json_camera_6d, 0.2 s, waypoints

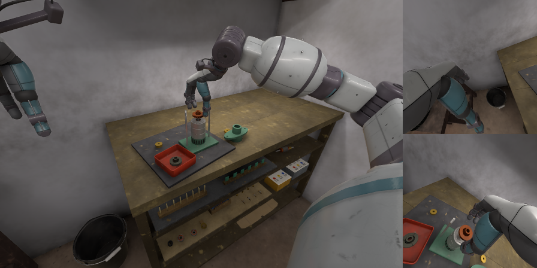R -11 -101 669, -2 84 54, -59 -45 67, 67, tips 21 14 153, 33 101 155, 9 101 155. L -361 -34 368, 0 85 53, 79 33 -52, 119, tips 22 14 152, 30 -130 154, 6 -130 154. Camera 448, 0 -85 -53
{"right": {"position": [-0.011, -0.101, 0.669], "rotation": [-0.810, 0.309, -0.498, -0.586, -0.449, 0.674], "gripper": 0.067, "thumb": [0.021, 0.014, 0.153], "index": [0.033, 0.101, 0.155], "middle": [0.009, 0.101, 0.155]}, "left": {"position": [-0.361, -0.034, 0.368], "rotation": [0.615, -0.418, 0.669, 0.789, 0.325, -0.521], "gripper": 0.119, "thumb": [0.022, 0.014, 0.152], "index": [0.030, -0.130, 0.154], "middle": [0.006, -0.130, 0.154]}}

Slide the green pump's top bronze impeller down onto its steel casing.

{"right": {"position": [-0.012, -0.101, 0.669], "rotation": [-0.810, 0.309, -0.498, -0.586, -0.449, 0.674], "gripper": 0.048, "thumb": [0.021, 0.025, 0.153], "index": [0.033, 0.091, 0.155], "middle": [0.009, 0.090, 0.155]}, "left": {"position": [-0.361, -0.034, 0.368], "rotation": [0.614, -0.418, 0.669, 0.789, 0.325, -0.521], "gripper": 0.119, "thumb": [0.022, 0.014, 0.152], "index": [0.030, -0.130, 0.154], "middle": [0.006, -0.130, 0.154]}}
